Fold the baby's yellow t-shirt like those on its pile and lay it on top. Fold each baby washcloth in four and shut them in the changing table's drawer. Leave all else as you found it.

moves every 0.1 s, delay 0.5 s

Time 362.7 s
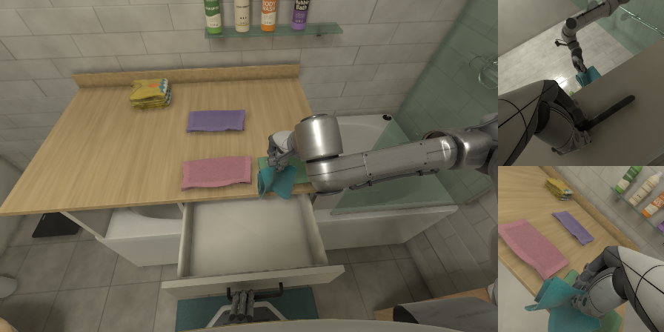C552 R521628348501600498470502595005t517541634i525561635m507563636r489556632e618577318 L500692276511545588494589455004t516464634i525441636m505446634r489448630e425645199 E495552

R500507488499502500500t501514495e497533488 L476478496490510504500t499506501i500496500m500498501r500496500
R498508487t501514495e489566474 L468470495489510505500t499508501i500493500m500494501r500494500
R502508487499503499500t501514495e481584461 L464466495489509505500t499503500i500497500m500498500r500498500
R505510487498505499500t501514495e480570462 L462466496490509505500t499505500i500496500m500496500r500496500
R505510488499505499500t501514495e484546472 L464468498491508504500t500502500i500498500m500498500r500498500
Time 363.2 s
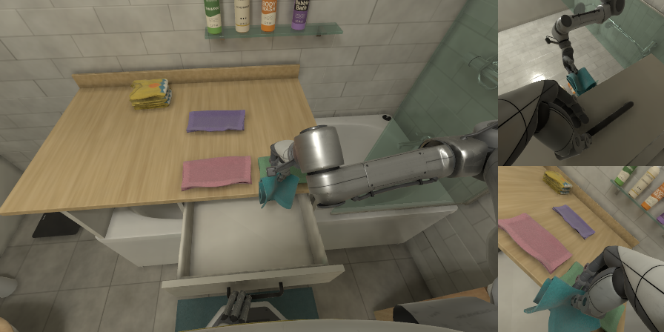C552 R523631342501600495474505597005t517541634i525561635m507563636r489556632e618580318 L497689272526556578482583446019t516467633i525433635m507431635r489431631e408640199 E495552

R503510490499503499500t501514495e487530481 L466472502493503503500t499505500i500495500m500495500r500495500
R502510490499502499500t501514495e489523484 L468477509495498502500t500502500i500497500m500498500r500497500
R503510490499502499500t501514495e491518486 L468479517497495502500t499504500i500496500m500496500r500496500e485475490
R503511489499502499500t501514495e494514488 L467480523497494502500t500502500
R502511490498502499500t501514495 L465481530497494502500t500502500i500497500m500497500r500497500
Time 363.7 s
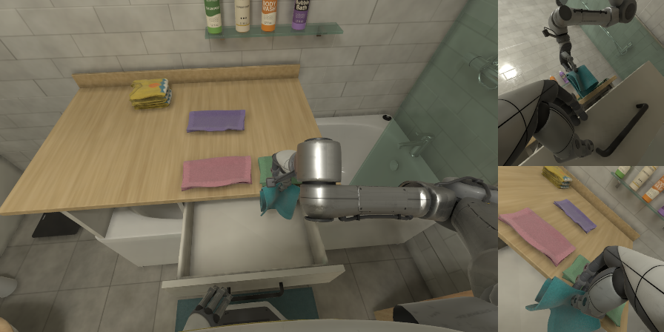C552 R524635336501600493479507597004t517541634i525561635m507563636r489556632e613610304 L482675269532573560465568436033t514476634i525426635m506426635r489426631e383623195 E495552

R501511490t501514495 L464482535497494502500m500498500
R501512491499501500500t501514495 L464484540497494502500i500498500m500498500r500498500
R502512491498501500500t501514495 L465485542497494502500t500501500i500498500m500498500r500498500e484487520
R503512491t501514495 L466486543498494502500e481486528
R503512491498501500500t501514495 L466488542497494503500i500498500m500498500r500498500e480484532
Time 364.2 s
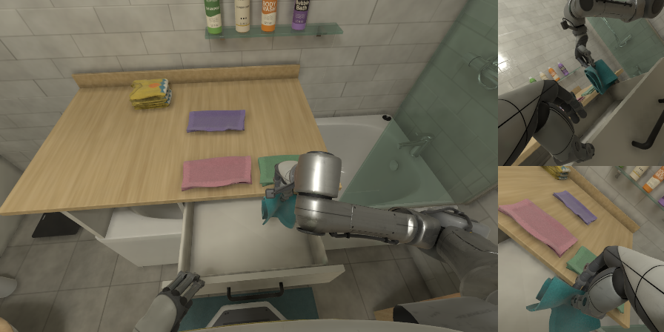C552 R525639331502600490483510598004t517541634i525561635m507563636r489556632e609622294 L465662275528580552463559428044t513481634i525420635m506420635r488420631e370607193 E495552

R502513491t501514495 L467490541496494503500i500499500e481483533
R502513491499502500500t501514495 L468491539495494503500t500501500i500499500e481480536
R502513492499502500500t501514495 L470492538494493503500e481476540
R502513492498501500500t501514495 L471493537492493503500t500501500i500499500m500499500r500499500e482473543
R502513493498501500500t501514495 L472493536491493503500e484470543
